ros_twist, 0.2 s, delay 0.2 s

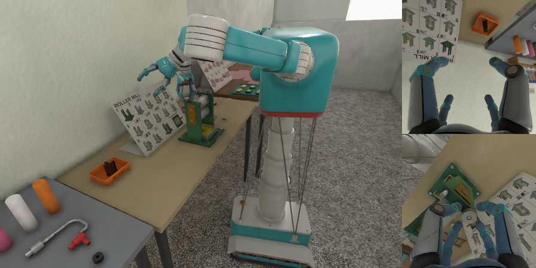R 468 36 249, 1 0 -100, 97 -25 1, 39, tips 0 -26 123, 26 0 123, 0 26 123, -27 0 123. L 546 237 381, 77 10 -63, -53 66 -54, 96, tips 0 55 123, 55 0 123, 0 -55 123, -55 0 123. Base. Camera 152 1015 619, 22 -84 -49, -97 -22 -6

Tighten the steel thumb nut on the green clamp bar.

right_twist: {linear: {x: 0.001, y: 0.002, z: 0.001}, angular: {x: -0.04, y: 0.01, z: 2.05}}
right_gripper: {position: 0.033}
right_thumb: {thumb_x: 0.000, thumb_y: 0.017, thumb_z: -0.003}
right_index: {index_x: -0.024, index_y: 0.000, index_z: -0.006}
right_middle: {middle_x: 0.000, middle_y: -0.015, middle_z: 0.000}
right_ring: {ring_x: 0.024, ring_y: 0.000, ring_z: -0.005}
left_twist: {linear: {x: 0.000, y: 0.000, z: 0.000}, angular: {x: 0.00, y: 0.00, z: 0.00}}
left_gripper: {position: 0.097}
left_thumb: {thumb_x: 0.000, thumb_y: 0.000, thumb_z: 0.000}
left_index: {index_x: 0.000, index_y: 0.000, index_z: 0.000}
left_middle: {middle_x: 0.000, middle_y: 0.000, middle_z: 0.000}
left_ring: {ring_x: 0.000, ring_y: 0.000, ring_z: 0.000}
cmd_vel: {linear: {x: 0.000, y: 0.000}, angular: {z: 0.00}}
